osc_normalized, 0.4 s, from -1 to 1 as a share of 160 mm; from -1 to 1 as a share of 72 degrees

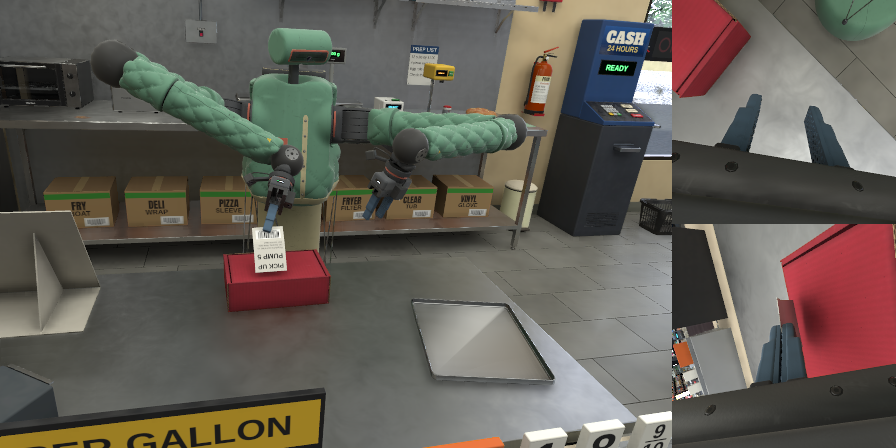R 760 -39 972, 75 -20 -63, -66 -13 -74, 0. L 682 237 992, -17 -32 -93, -65 74 -14, 45. Base. Camera 1876 31 1445, -92 8 -38, 6 100 6

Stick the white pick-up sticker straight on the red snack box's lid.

[-0.103, -0.026, -0.214, -0.008, 0.001, -0.007, 1.00, 0.357, -0.548, -0.108, -0.002, 0.004, 0.000, 1.00, 0.000, 0.000, 0.000]
